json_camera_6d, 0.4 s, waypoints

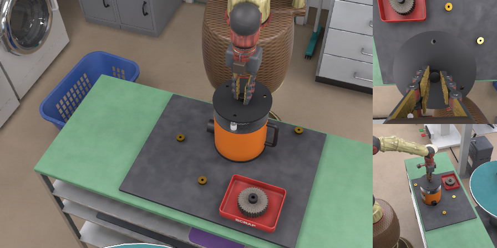R 167 -90 1364, 7 63 78, -92 -26 29, 22. Base. Camera 2124, -7 -63 -78
{"arm": {"position": [0.167, -0.090, 1.364], "rotation": [-0.385, 0.735, -0.558, -0.920, -0.261, 0.292], "gripper": 0.022}, "base": [0.000, 0.000, 0.000]}

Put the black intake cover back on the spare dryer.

{"arm": {"position": [0.165, -0.089, 1.364], "rotation": [-0.385, 0.735, -0.558, -0.920, -0.261, 0.291], "gripper": 0.000}, "base": [0.000, 0.000, 0.000]}
